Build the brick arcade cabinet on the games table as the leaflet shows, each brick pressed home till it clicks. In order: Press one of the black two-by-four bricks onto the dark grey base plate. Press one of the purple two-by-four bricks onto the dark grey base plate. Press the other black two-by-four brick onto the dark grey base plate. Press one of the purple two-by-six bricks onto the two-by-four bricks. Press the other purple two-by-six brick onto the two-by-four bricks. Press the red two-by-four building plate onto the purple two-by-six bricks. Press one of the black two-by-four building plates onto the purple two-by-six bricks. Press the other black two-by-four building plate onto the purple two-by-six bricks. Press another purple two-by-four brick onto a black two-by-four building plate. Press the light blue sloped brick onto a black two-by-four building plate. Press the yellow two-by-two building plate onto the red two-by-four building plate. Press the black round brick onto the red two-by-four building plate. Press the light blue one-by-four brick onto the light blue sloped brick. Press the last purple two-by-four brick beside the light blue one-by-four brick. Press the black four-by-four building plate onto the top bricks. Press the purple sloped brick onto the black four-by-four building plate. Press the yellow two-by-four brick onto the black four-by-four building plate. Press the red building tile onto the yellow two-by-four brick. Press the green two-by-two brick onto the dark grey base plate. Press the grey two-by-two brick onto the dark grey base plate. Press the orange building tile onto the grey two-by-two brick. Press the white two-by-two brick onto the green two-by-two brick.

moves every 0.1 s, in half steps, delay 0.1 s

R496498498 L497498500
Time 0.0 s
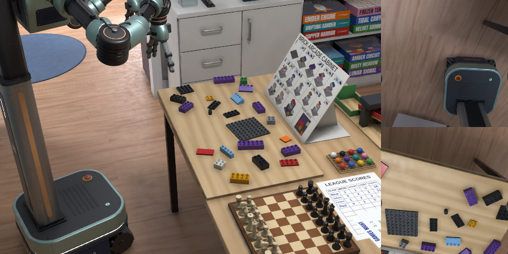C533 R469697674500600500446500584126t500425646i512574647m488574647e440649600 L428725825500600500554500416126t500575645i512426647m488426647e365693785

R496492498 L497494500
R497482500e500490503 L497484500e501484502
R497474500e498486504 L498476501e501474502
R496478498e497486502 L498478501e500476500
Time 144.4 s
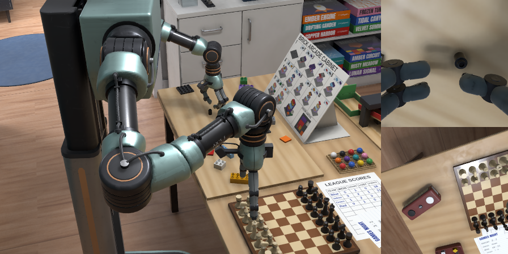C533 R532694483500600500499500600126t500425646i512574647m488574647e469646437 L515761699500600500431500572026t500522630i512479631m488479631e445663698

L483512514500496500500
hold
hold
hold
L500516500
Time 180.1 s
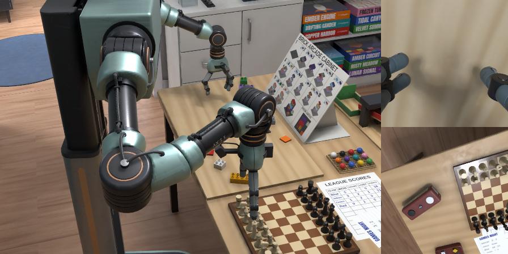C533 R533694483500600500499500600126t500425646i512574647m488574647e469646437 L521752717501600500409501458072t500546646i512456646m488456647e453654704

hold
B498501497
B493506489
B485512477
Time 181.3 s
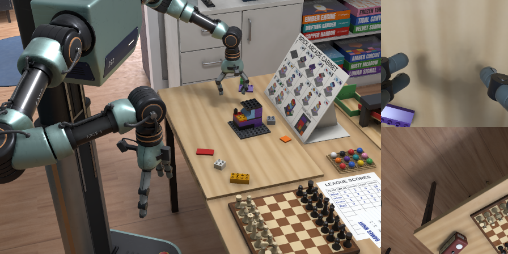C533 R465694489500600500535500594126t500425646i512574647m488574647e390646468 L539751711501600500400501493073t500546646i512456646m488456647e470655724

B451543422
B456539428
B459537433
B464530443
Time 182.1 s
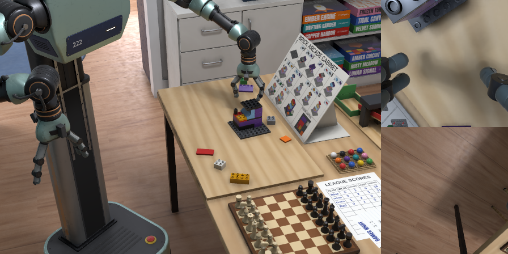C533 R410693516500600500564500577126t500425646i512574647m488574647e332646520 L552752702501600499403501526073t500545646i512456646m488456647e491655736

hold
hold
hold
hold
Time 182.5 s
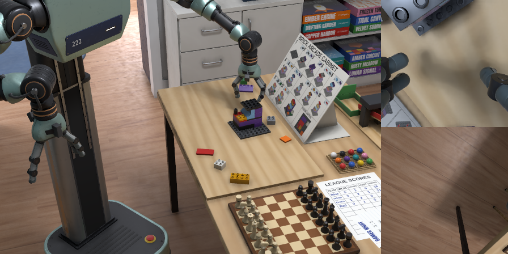C533 R410694515500600500564500577126t500425646i512574647m488574647e331646521 L552752701500600500404500526073t500545646i512456646m488456647e491655736

hold
L498500514
L498502527500498500500
L501504543
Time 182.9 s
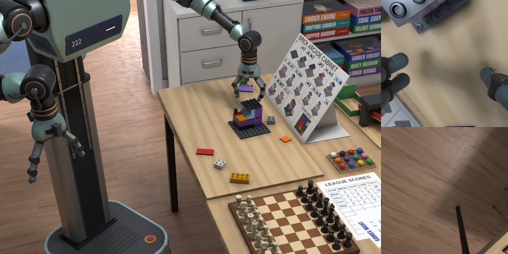C533 R410694516500600500564500577126t500425646i512574647m488574647e331646521 L552752704500600500403500526073t500545646i512456646m488456647e492653737

L502506557500496500500
L502508573500496500500
L502508586500496500500
L501510594500496500500
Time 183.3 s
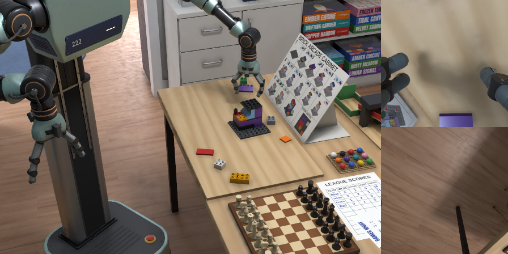C533 R410694516500600500564500577126t500425646i512574647m488574647e331646521 L553754718500600500403500523073t500545646i512456646m488456647e493647739

L501512594500494500500
L503512597500494500500
L504510594500494500500
L501510584502496499500
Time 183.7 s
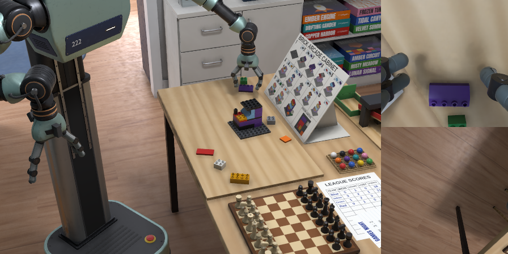C533 R410694516500600500564500577126t500425646i512574647m488574647e331646521 L554757738500600499402500519073t500545646i512456646m488456647e492648739

L499508572502496499500
L500506554
L499504537
L498502520
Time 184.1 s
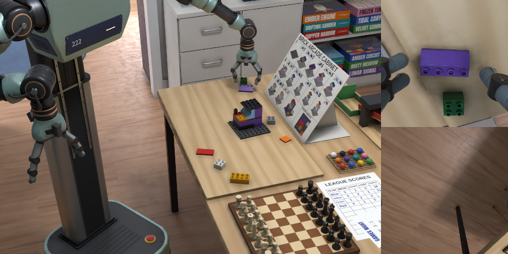C533 R410694516500600500564500577126t500425646i512574647m488574647e331646521 L554758750500600499402500518073t500545646i512456646m488456647e491653737

hold
hold
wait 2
L498496501500498500500
L500496500
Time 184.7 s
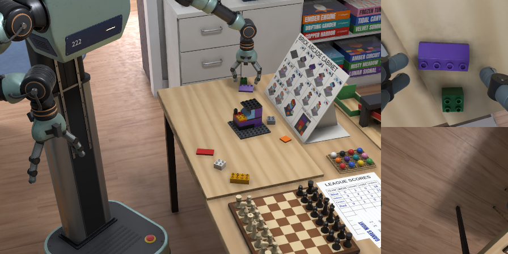C533 R410694516500600500564500577126t500425646i512574647m488574647e331646521 L554759751500600500402500517073t500545646i512456646m488456647e491653737

L500496500500500500500
hold
hold
L499514498
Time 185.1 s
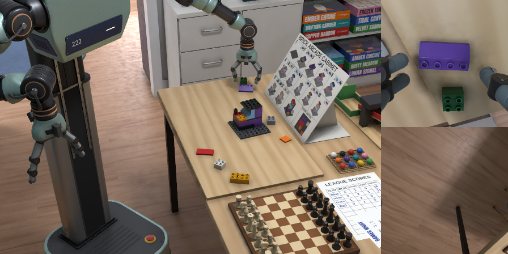C533 R410694516500600500564500577126t500425646i512574647m488574647e331646521 L554758751500600500401500517073t500545646i512456646m488456647e491653737

L499530498
L499536498
L498532501
L497526500
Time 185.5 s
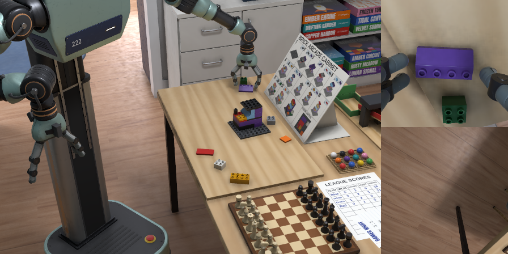C533 R410694516500600500564500577126t500425646i512574647m488574647e331646521 L554765750500600499401500517073t500545646i512456646m488456647e491662732

L497518500
hold
hold
L498498501
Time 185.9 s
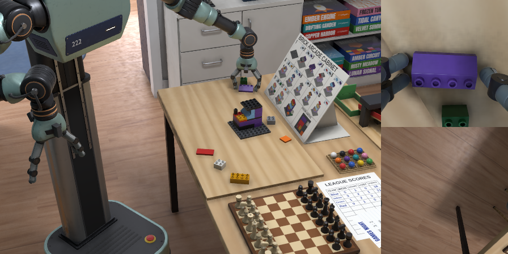C533 R410694516500600500564500577126t500425646i512574647m488574647e331646521 L554768750500600500401500517073t500545646i512456646m488456647e492664729

hold
Lt500496500i500504500m500504500
Li500505500m500505500
Lt500496500i500505500
Lt500496500i500505500m500505500
Lt500495500i500505500m500505500
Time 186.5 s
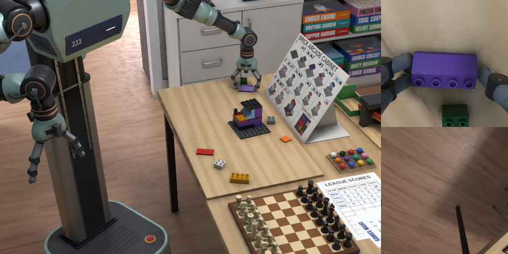C533 R410694516500600500564500577126t500425646i512574647m488574647e331646521 L554768750500600500401500517063t500541646i512461647m488460647e492664729

Lt500495500i500505500m500505500
Lt500499500i500501500m500501500
Lt500490498i500507499m500507499
Lt500480495i500515497m500515497
Lt500473493i500520496m500520496
L498496501i500520496m500520496
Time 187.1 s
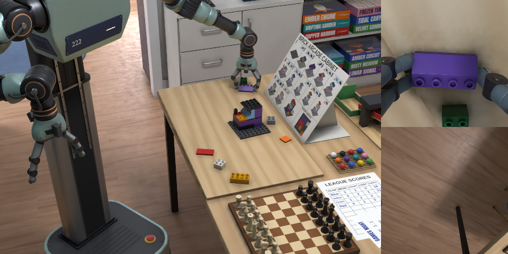C533 R410694516500600500564500577126t500425646i512574647m488574647e331646521 L554768750500600500401500517058t500538645i512463646m488463646e492664729

L500484500t500474493i500522496m500522496
L502468496502498499500
L509454483502484499500
L517446466500466500500
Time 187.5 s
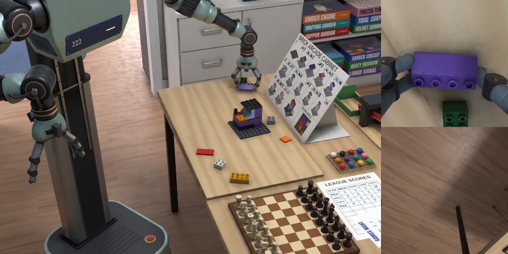C533 R410694516500600500564500577126t500425646i512574647m488574647e331646521 L555764750500600501401500515057t500538645i512463646m488463647e491658734

L526448446498448501500
L535452428498432501500
L536458417500424500500
L531464414500424500500
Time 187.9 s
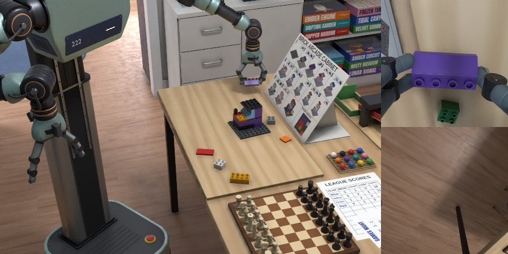C533 R410694516500600500564500577126t500425646i512574647m488574647e331646521 L561753737500600501403500475057t500538645i512463646m488463647e494652735

L522468413500424500500
L516468408499422498500
L507468407499422498500
L500468408498422501500
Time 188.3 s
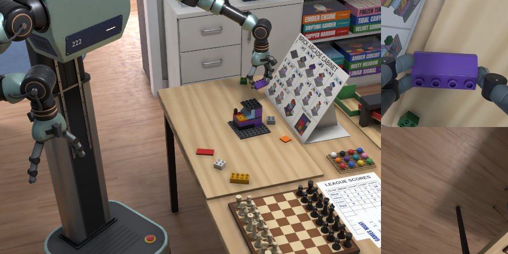C533 R410694516500600500564500577126t500425646i512574647m488574647e331646521 L566747718500600501431500428057t500538645i512463646m488463647e496653733

L492470407498424501500
L485470407500424500500
L476470409500422500500
L468472413500424500500
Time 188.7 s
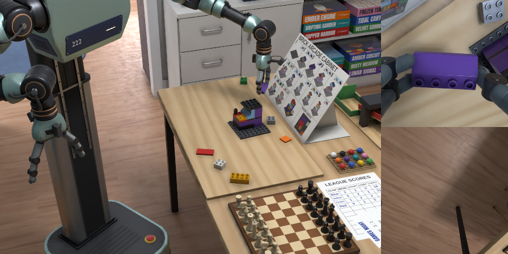C533 R410694516500600500564500577126t500425646i512574647m488574647e331646521 L564741699500600500479500402057t500538645i512463646m488463647e497656731

L465480418499428498500
L466488425499436498500
L472502448498456501500
L481512467498476501500
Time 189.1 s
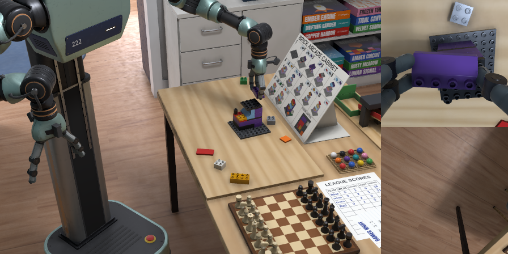C533 R410694516500600500564500577126t500425646i512574647m488574647e331646521 L558738682500600500527500404057t500538645i512463646m488463647e495663728

L489512486
L496504495500498500500
hold
hold
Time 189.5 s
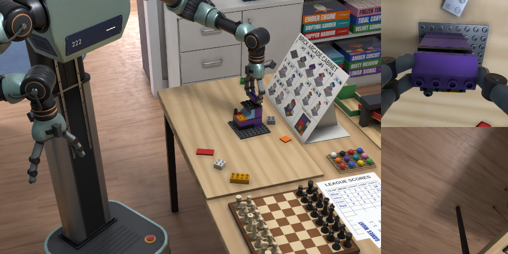C533 R410694516500600500564500577126t500425646i512574647m488574647e331646521 L556740679500600500533500406057t500538645i512463646m488463647e494666726

L497504502500498500500
L496510501
L496512501502498499500
L498510501
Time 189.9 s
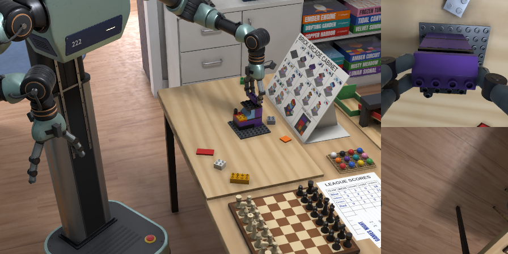C533 R410694516500600500564500577126t500425646i512574647m488574647e331646521 L556741679500600500534500406057t500538645i512463646m488463647e493667725

L498508501
L498506501
L498508501
L498512501
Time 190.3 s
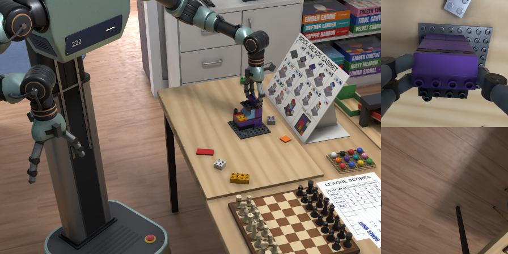C533 R410694516500600500564500577126t500425646i512574647m488574647e331646521 L556743679500600501535501406057t500538645i512463646m488463646e492669725

L498516501
L498520501
hold
hold
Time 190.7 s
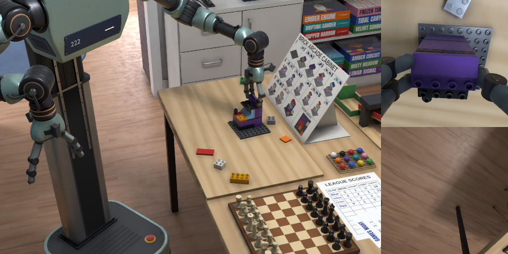C533 R409694515500600500564500577126t500425646i512574647m488574647e331646521 L556743679501600501534501406057t500537645i512463646m488463646e492670724

L500512503
L497506502
L498504501
hold
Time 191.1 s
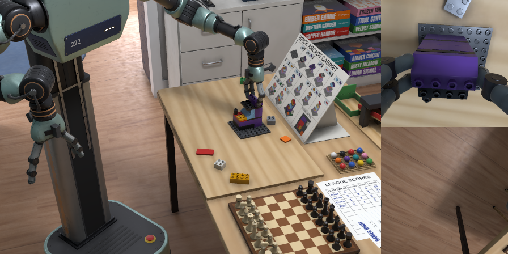C533 R409694515500600500564500577126t500425646i512574647m488574647e331646521 L556743679501600501534501406057t500537645i512463646m488463646e492669724

hold
hold
L498500501
L498494501
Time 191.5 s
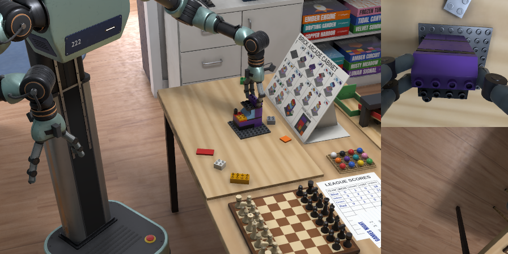C533 R410694515500600500564500577126t500425646i512574647m488574647e331646521 L556743679500600501535501406057t500537645i512463646m488463647e493669724

L498488501498500501500
L498482501498500501500
L497490502500500503500
L498502501
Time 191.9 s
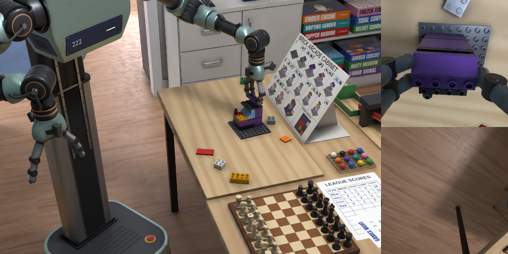C533 R410694516500600500564500577126t500425646i512574647m488574647e331646521 L556741679499600501535501406057t500537645i512463646m488463647e493667726

hold
hold
hold
hold
